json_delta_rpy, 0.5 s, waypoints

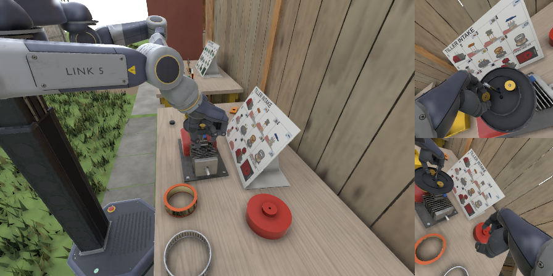R 464 -291 325, 0 1 -100, 91 42 0, 22, tips 15 21 124, 15 72 126, 6 44 74, -10 40 66, -21 39 59. L 505 45 221, 0 -1 -100, -100 -10 0, 8, tips 14 -30 124, 16 -63 125, 7 -44 66, -9 -40 59, -21 -40 54. Base. Camera 380 -688 606, 18 81 -56, 98 -21 1

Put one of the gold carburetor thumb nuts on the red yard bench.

{"right": {"position": {"x": 0.2, "y": -0.6, "z": -0.8}, "rotation": {"roll": 0.1, "pitch": 0.0, "yaw": 0.0}, "thumb": {"thumb_x": -0.2, "thumb_y": 0.6, "thumb_z": 0.4}, "index": {"index_x": -0.3, "index_y": 0.1, "index_z": 0.0}, "middle": {"middle_x": 0.0, "middle_y": 0.0, "middle_z": 0.1}, "ring": {"ring_x": 0.0, "ring_y": 0.1, "ring_z": 0.1}, "little": {"little_x": 0.4, "little_y": 0.0, "little_z": 0.6}}, "left": {"position": {"x": 1.3, "y": 0.5, "z": 0.2}, "rotation": {"roll": 0.3, "pitch": -0.3, "yaw": 45.6}, "grip": 0.10, "thumb": {"thumb_x": -0.3, "thumb_y": 1.8, "thumb_z": 0.1}, "index": {"index_x": -0.1, "index_y": -1.7, "index_z": 0.1}, "middle": {"middle_x": 0.0, "middle_y": 0.0, "middle_z": -0.2}, "ring": {"ring_x": -0.1, "ring_y": -0.5, "ring_z": -1.1}, "little": {"little_x": -0.2, "little_y": 0.2, "little_z": -0.1}}}
